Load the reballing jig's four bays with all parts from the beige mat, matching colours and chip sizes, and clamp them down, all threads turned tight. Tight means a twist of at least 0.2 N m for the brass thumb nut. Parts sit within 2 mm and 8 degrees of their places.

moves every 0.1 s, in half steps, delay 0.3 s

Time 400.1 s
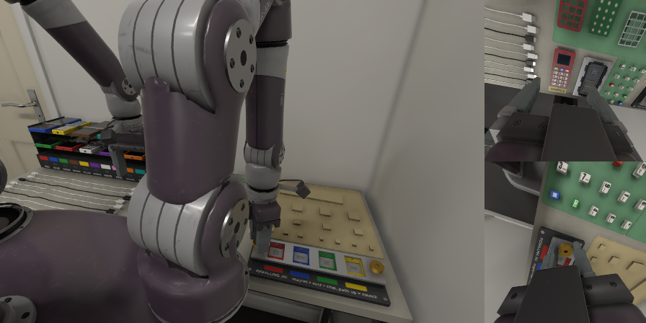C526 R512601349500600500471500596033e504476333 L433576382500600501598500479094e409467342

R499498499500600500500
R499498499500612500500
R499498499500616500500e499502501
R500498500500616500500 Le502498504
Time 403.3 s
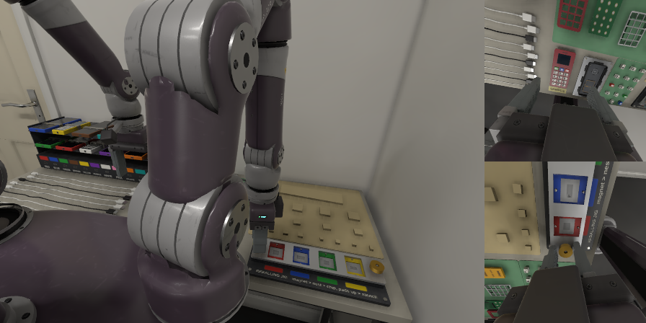C526 R512601349500600500511500401033e504476334 L433576382500600501598500479094e409467342

R499500499500384500500
R499498499500386500500
R499498499500386500500
R499498499500386500500
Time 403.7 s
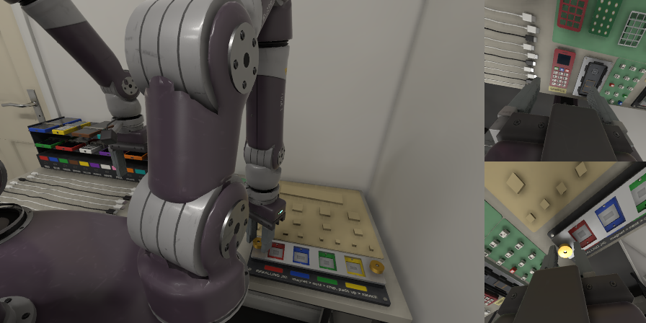C526 R512601349500600501581500442033e505476334 L433576382500600501598500479094e409467342

R500500500500386500500
R499498499500386500500e497502494 Le500498500
R499498499500386500500
R499498499500386500500
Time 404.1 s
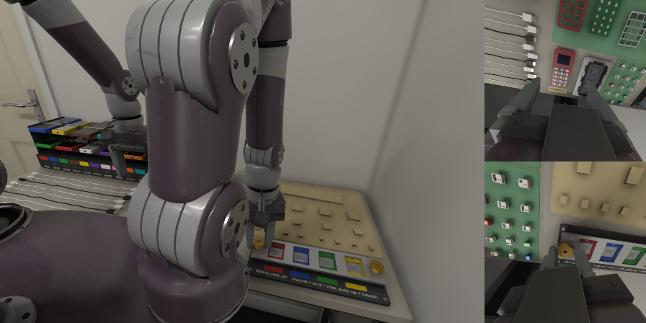C526 R512601349500600501598500521033e504476334 L433576382500600501598500479094e409467342

R500498497500386500500
R501498499501386501500
R500498500501390501500
R499500499500410500500
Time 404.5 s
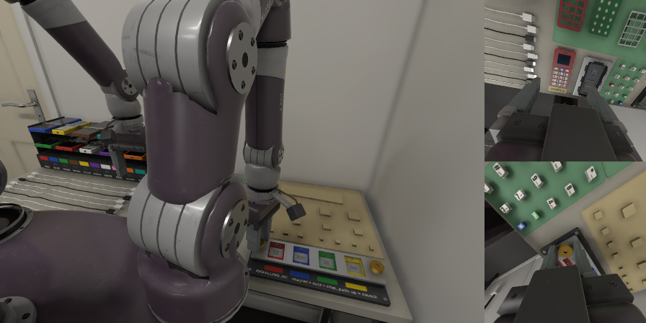C526 R511601349500600500550500586033e504476334 L433576382500600501598500479094e409467342

R499500499501434499500
R499498499500464500500
hold
hold
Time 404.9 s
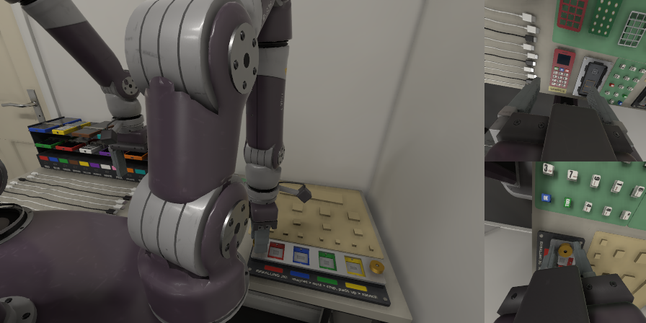C526 R512601349500600500481500598033e504476334 L433576382500600501598500479094e409467342

hold
R499500499501524499481
R499500499501550499500
R499498499500580500500
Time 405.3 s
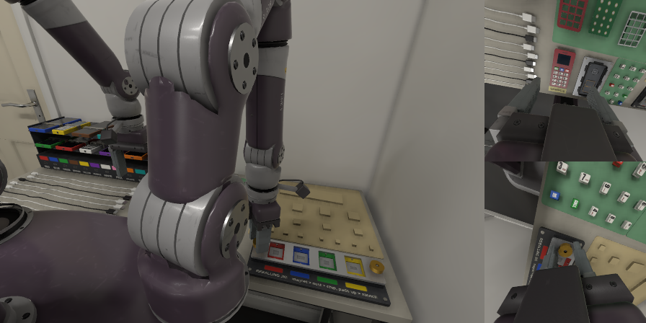C526 R512601349500600500471500596033e504476334 L433576382500600501598500479094e409467342

R500498500500602500500
R500498500500610500500
R500498500500614500500
R500498500500614500500
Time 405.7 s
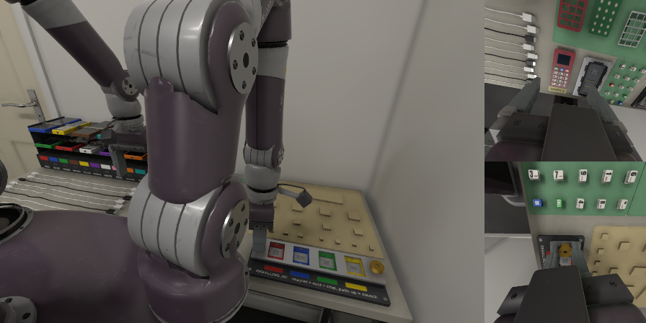C526 R512601349500600500514500599025e504476334 L434576382500600501598500479094e409467342

R500498500500614500500
R500498500500614500500
R500498500500614500500e498500496 Le500498500
R500498500500614500500
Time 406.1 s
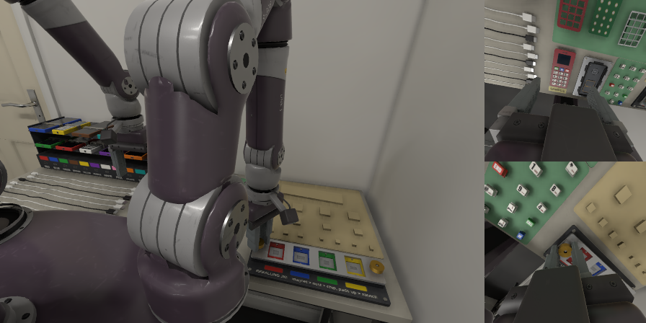C526 R511601349500600501582500557025e505476334 L433576382500600501598500479094e409467342

R500498500499614499500
R500498500499614499500
R500498500500614500500
R500498500501614499500
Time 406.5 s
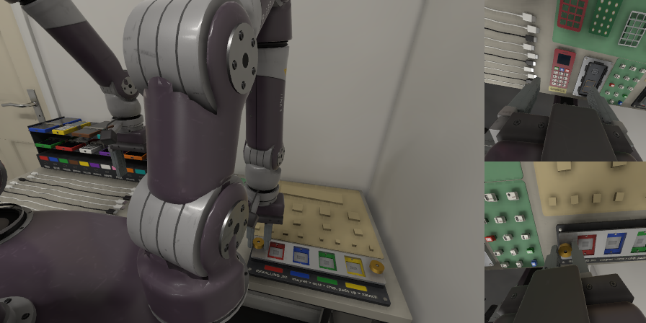C526 R511601349500600501597500477025e505476334 L433576382500600501598500479094e409467342

R501498499501614499500
R501498499500614500500e498502496 Le500498500
R501498499500616500500
R501498499500614500500
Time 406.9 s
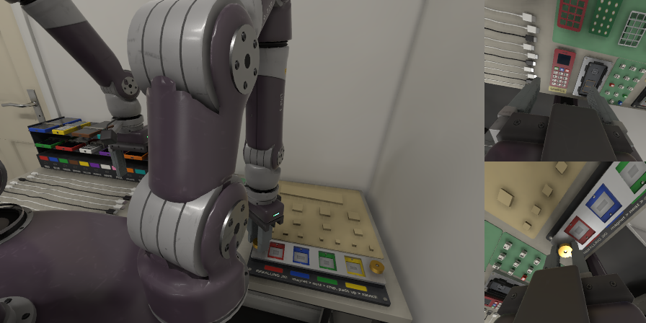C526 R511601349500600501549500413025e505476335 L433576382500600501598500479094e409467342

R501498499499614499500
R501498499499614499500
R501498499500610500500e498502496 Le500498500
R501498499500592500500
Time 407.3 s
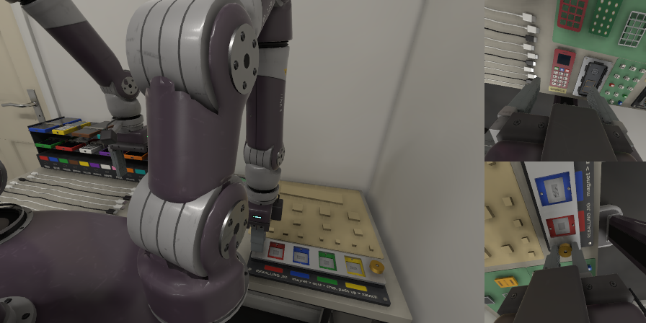C526 R511602349500600501468501405025e505476334 L433576382500600501598500479094e409467342

R501498499500564500510
R501498499500514500507
R500498497500466500500
R499500499500424500500
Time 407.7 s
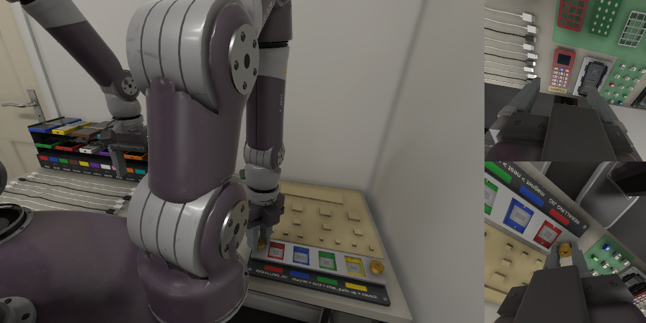C526 R511602349500600501414500449025e505476334 L433576382500600501598500479094e409466342

R499500499501398499500
R499500499501386499500
R499498499500386500500
R499498499500386500500
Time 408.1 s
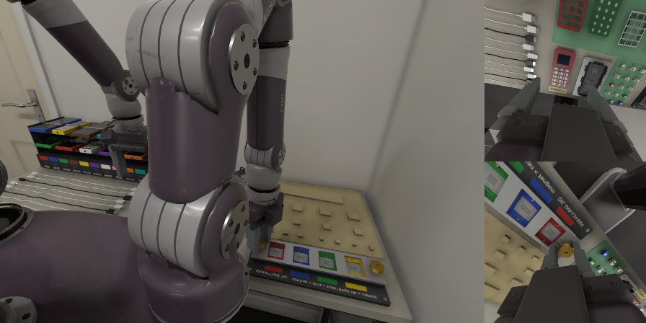C526 R512602349500600501434500425032e505476334 L434576382500600501598500479094e409466342

R499498499500386500500
R499498499500386500500
R499498499500386500500
R500498497500386500500
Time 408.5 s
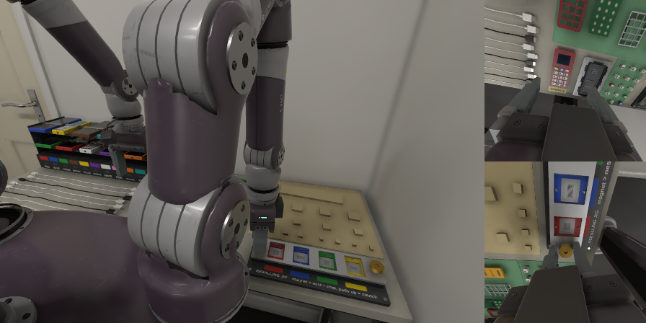C526 R512602349500600501512501401032e504477334 L433576382500600501598500479094e409466342

R500500497500386500500
R499500499500386500500
R500498500500386500500
R500498500500386500500
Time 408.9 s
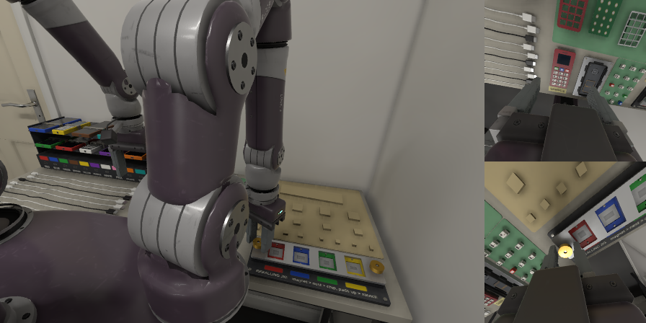C526 R512601349500600501581500442032e504476334 L433576382500600501598500479094e409466342

R499498499500386500500
R499498499500386500500
R499498499500386500500
R499500499500386500500
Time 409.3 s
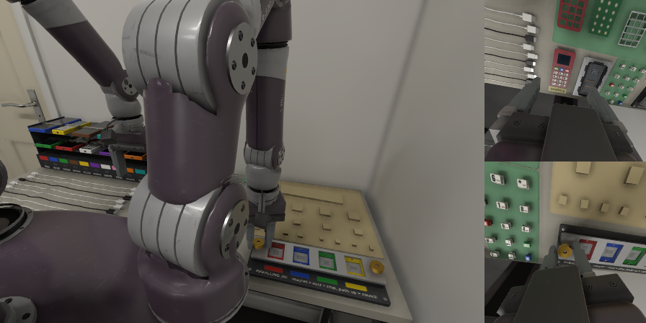C526 R512602349500600501598500521032e504477334 L433576382500600501598500479094e409466342

R499498499500386500500
R501498499501386501500
R500498497501390501500
R499500499500410500500
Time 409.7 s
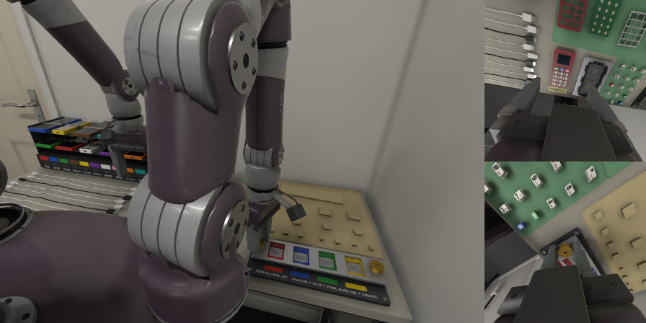C526 R511602349500600500550500586032e504477334 L433576382500600501598500479094e409466342

R499498499501432499500
R499498499500464500500
R499498499500488500500
hold
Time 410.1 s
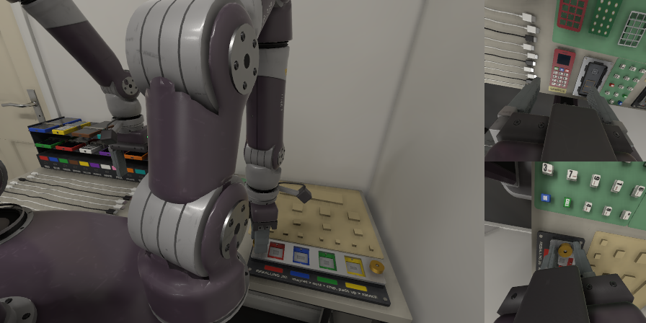C526 R512602349500600500481500598032e505476334 L433576382500600501598500479094e409466342

hold
R500500497500524500482
R500500497500550500500
R499498499500580500500
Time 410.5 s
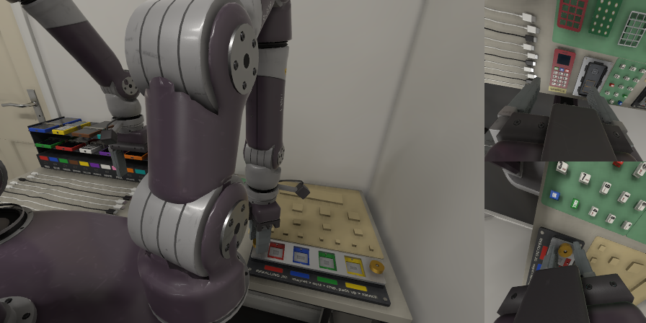C526 R512602349500600500471500596032e504476334 L433576382500600501598500479094e409466342

R499498499500602500500
R499498499500612500500
R499498499500614500500
R500498500499614499500e499502499 Le500498500
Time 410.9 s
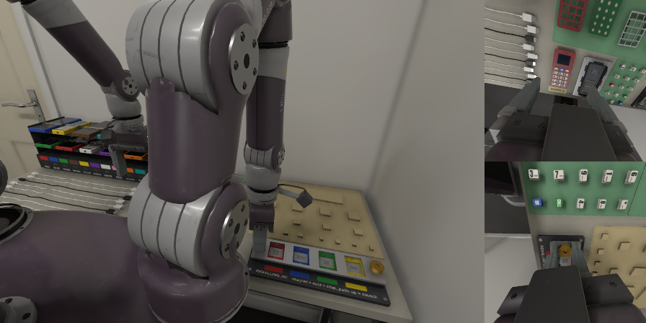C526 R512602349500600501513499599026e505476334 L434576382500600501598500479094e409466342

R500498500499614499500
R500498500500614500500
R500498500500614500500
R500498500500614500500
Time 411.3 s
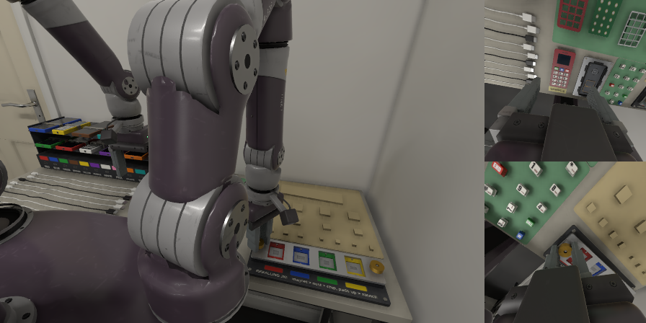C526 R512602349500600500582500557026e505476335 L433576382500600501598500479094e409466342

R500498500501614499500e497502494 Le500498500
R500498500501614499500
R500498500500614500500
R500498500500614500500e498502496 Le500498500
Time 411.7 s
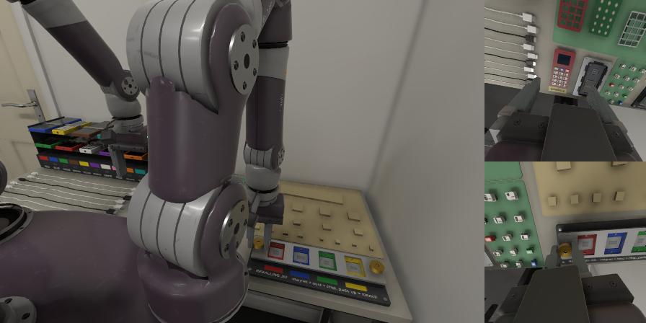C526 R511602349500600500597500478026e505476335 L433576382500600501598500479094e409466342

R501498501500614500500
R503500500500614497500
R501500499500614497500
R501498499500614500500
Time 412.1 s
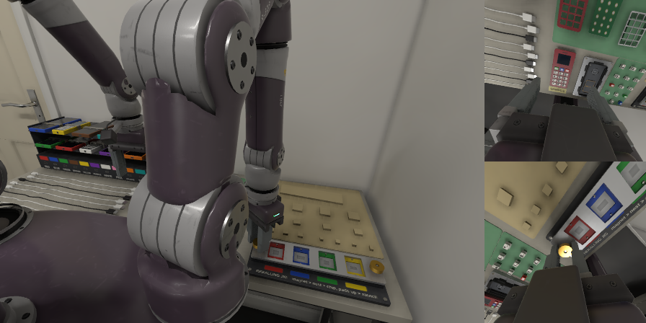C526 R511602349500600501549501413025e504477334 L433576382500600501598500479094e409466343

R501498499500614500500
R501500499500614500500
R501500499499610499500e498502496 Le500498500
R501498499499592499500
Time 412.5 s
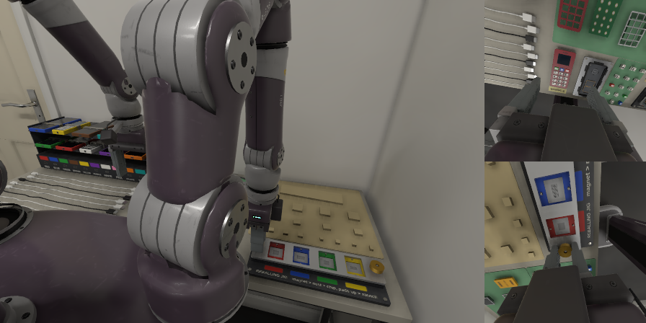C526 R511602349500600501468500405025e504477334 L433576382500600501598500479094e410466343

R501498499501562499510
R501498499501514499508
R500498497500466500500
R499500499500424500500
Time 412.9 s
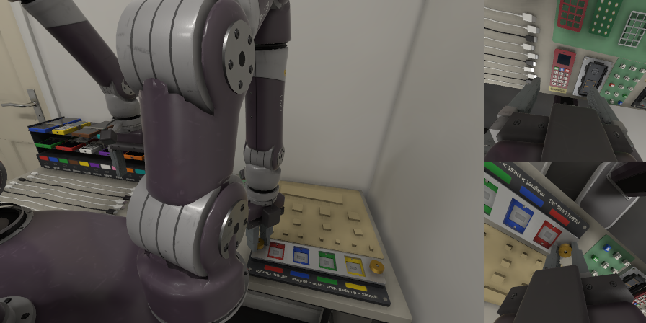C526 R511602349500600500414500450025e504477333 L433576382500600501598500479094e410466343

R499500499500398500500
R499498499500386500500
R499498499500386500500
R499498499500386500500
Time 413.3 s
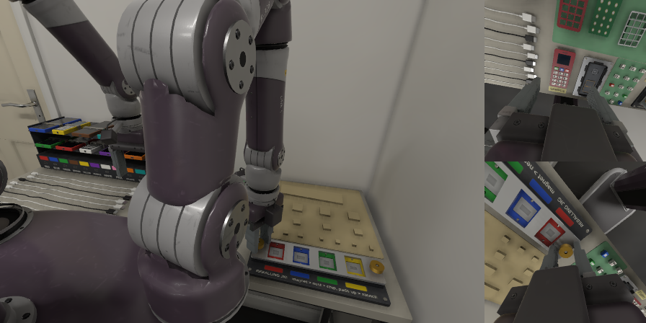C526 R512602349500600501434501425033e504477333 L433576382500600501598500479094e410466343

R499498499500386500500
R500498500500386500500
R500500500500386500500
R499500499500386500500
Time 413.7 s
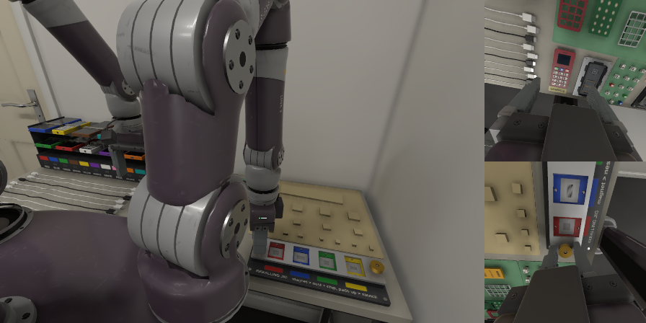C526 R512602349500600501511501401033e504477333 L433576382500600501598500479094e410466343

R499498499500386500500
R499498499500386500500
R500498497500386500500e498502496 Le500498500
R500498497500386500500
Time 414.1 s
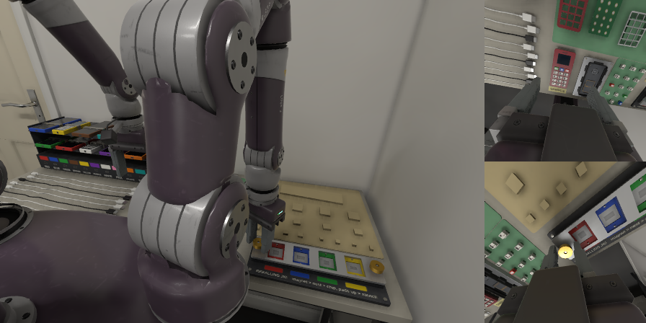C526 R512602349501600501581500441033e504477334 L433576382500600501598500479094e410466343

R499498499500386500500
R499500499500386500500
R499500499500386500500
R499498499500386500500e498500496
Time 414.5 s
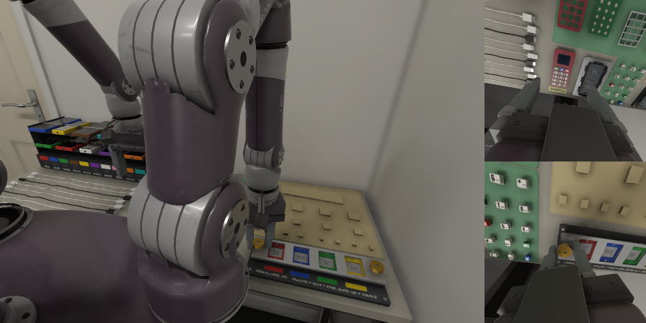C526 R512602349501600501598499521033e504477333 L433576382500600501598500479094e410466343

R499498499500386500500
R499498499500386500500
R500498500500390500500
R500498500500408500500
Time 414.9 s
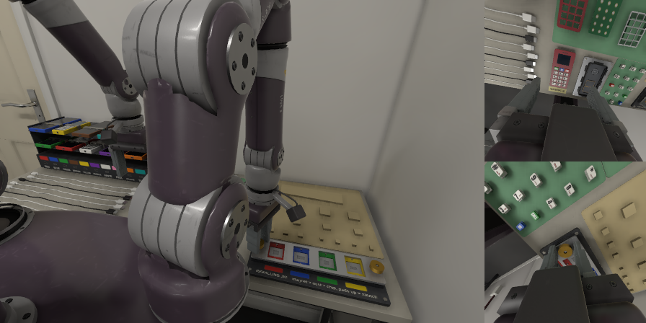C526 R511602349500600501550499586033e504477334 L433576382500600501598500479094e410466343

R501498499500434500500
R500498497500464500500
hold
hold
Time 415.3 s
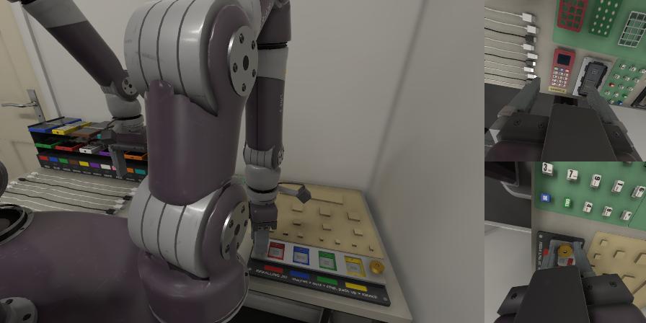C526 R512602349500600500481500598033e504477334 L433576382500600501598500479094e409466342

hold
R499500499501524501481
R499500499500550500500e495504490 Le501500501
R499498499500580500500
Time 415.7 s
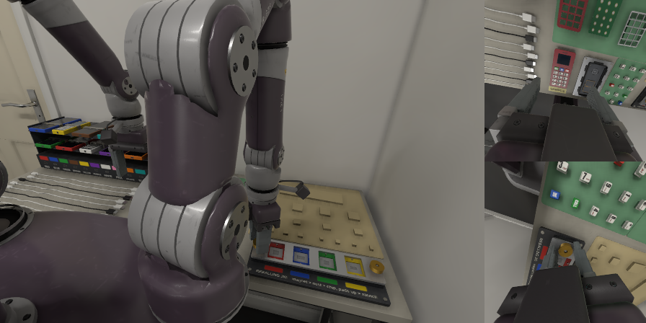C526 R512602349500600500471500596033e504477334 L433576382500600501598500479094e409466342

R499498499500602500500
R499498499500612500500
R499498499499614499500
R500498500499614499500
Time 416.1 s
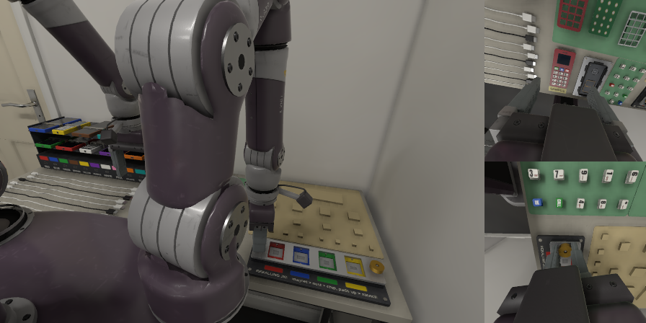C526 R512602349500600501513499599024e504477333 L433576382500600501598500479094e410466343

R500498500500614500500
R500498500500614500500
R500498500500614500500
R500498500500614500500
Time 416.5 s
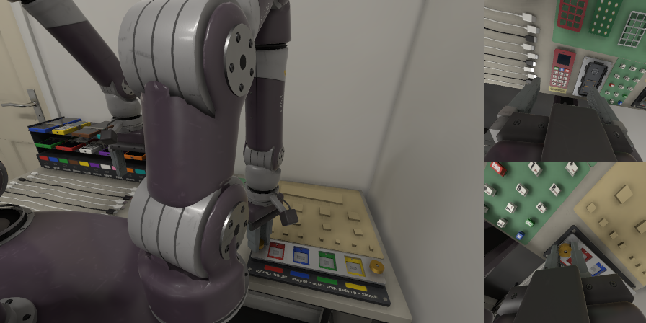C526 R512602349500600500582500557024e504477333 L433576382500600501598500479094e409466343

R500498500500614500500
R500498500500614500500e497502500
R500498500499614499500
R501498501499614499500
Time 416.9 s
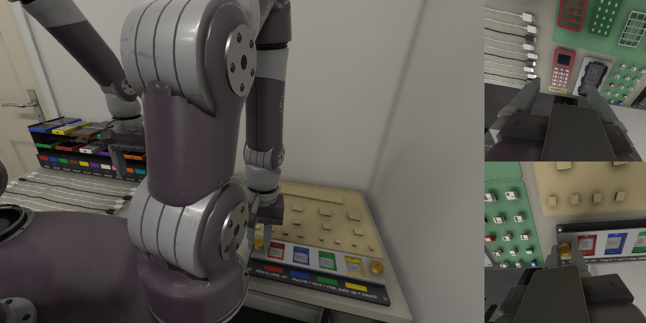C526 R511602349500600501597500477024e504477333 L433576382500600501598500479094e409466343

R501498501500614500500
R503498500500614500500
R501500499499614499500e498502496 Le500498500
R501500499499614499500
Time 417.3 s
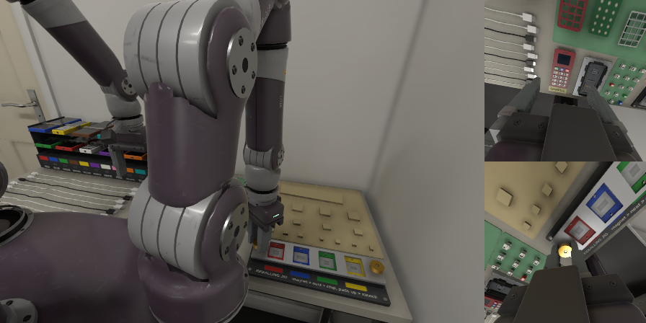C526 R511602349500600501549501413024e504477334 L433576382500600501598500479094e409466342

R501500499499614499500
R501500499500614500500
R501500499500610500500
R501500499499592499500
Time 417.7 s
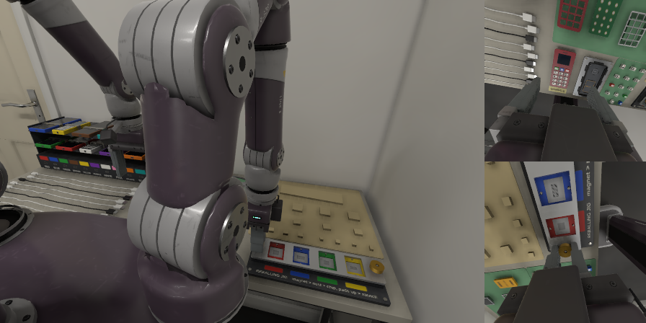C526 R511602349500600501468501405024e504477333 L433576382500600501598500479094e409466342

R501498499499564499510
R501498499500512500509
R500500497500464500500
R500500497500424500500
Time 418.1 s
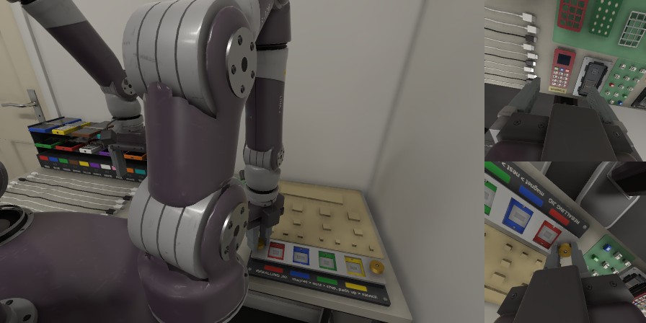C526 R511602349500600501413500450024e504477334 L433576382500600501598500479094e409466342

R499498499500398500500
R499498499500388500500
R499498499500386500500
R500498500500386500500
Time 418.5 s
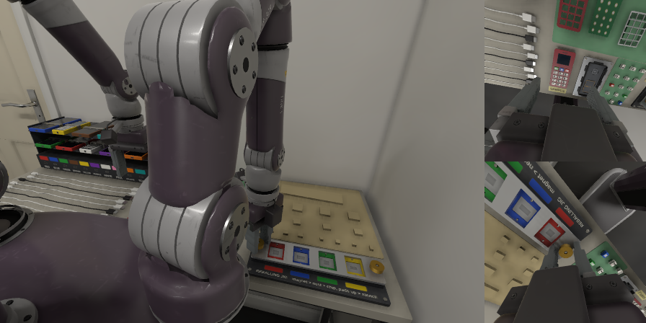C526 R512602349500600501434500425033e504477334 L434576382500600501598500479094e409466342

R499498499500386500500
R499498499501386501500
R499500499501386501500
R500500497500386500500
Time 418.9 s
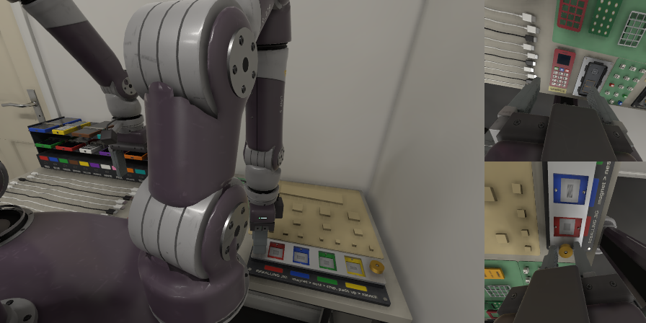C526 R512602349500600500511500401033e504477334 L433576382500600501598500479094e409466342

R500498497500386500500
R499498499500386500500
R499498499500386500500
R500498500500384500500
